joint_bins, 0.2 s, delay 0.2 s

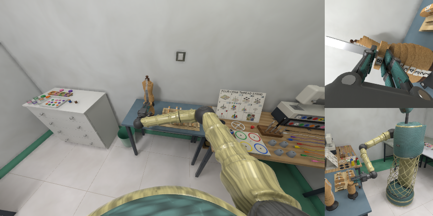R joints 74 19 75 86 -14 93 20, 937 -17 192, 94 -34 0, 0 -1 -100, 23. Torso joints 722. Base. Head -10 40. Camera 134 -16 822, 75 -14 -64, -18 -98 0

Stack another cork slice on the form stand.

128 132 126 142 127 137 128 65 128 128 128 128 128 128
